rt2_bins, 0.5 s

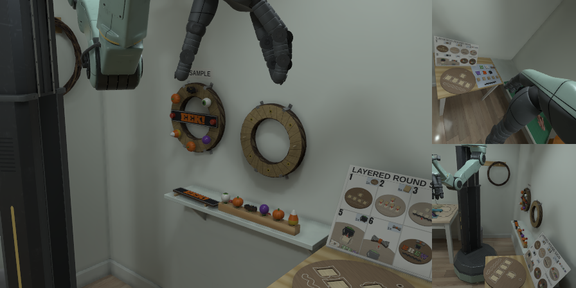R 477 -533 539, 0 0 -100, 100 0 0, 115, tips 19 -13 148, 27 125 149, 5 126 150, -16 126 145. Camera 500 -1134 566, -7 97 -22, 100 7 1

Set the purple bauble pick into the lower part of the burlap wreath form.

0 128 127 91 128 128 128 0 128 128 128 128 128 128 128 128 128 128 128 128
